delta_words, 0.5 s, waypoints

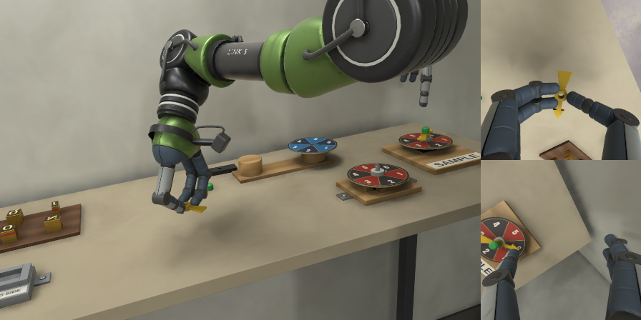R 404 228 1013, -7 98 21, 12 -20 97, 126, tips 0 -75 146, 12 74 147, -12 74 147. L -115 298 604, -1 100 -1, -41 -1 -91, 10, tips 0 16 129, 12 -10 131, -12 -10 130. Camera 352, -3 35 94, 100 9 0

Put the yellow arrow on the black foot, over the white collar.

R right 0 tipaway 0 L right 114 up 20 away 41 cw 20 tipright 1 close 10t500497499i500502499m500501500
